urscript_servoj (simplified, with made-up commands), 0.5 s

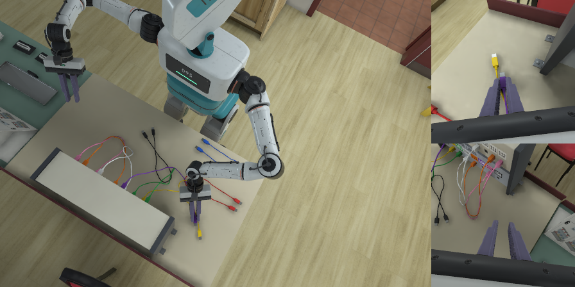R joints 111 88 -93 118 100 -75 -1, 445 -344 1029, 42 27 -87, 55 -84 0, 24. L joints 90 47 -120 110 41 -77 119, 523 327 801, 48 39 -79, 64 -77 0, 14. Torso joints 337. Base. Camera 711 346 2099, -38 -10 -92, -54 83 13
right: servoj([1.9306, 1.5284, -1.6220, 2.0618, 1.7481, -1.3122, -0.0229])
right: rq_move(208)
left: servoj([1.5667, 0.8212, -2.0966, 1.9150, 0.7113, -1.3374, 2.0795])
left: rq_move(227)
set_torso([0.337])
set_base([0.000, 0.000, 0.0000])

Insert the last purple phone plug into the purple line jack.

right: servoj([1.9285, 1.5282, -1.6186, 2.0613, 1.7487, -1.3135, -0.0230])
left: servoj([1.8187, 0.8776, -2.0216, 2.0473, 0.9390, -1.4477, 1.9047])
left: rq_move(255)
set_base([0.000, 0.000, -0.0001])
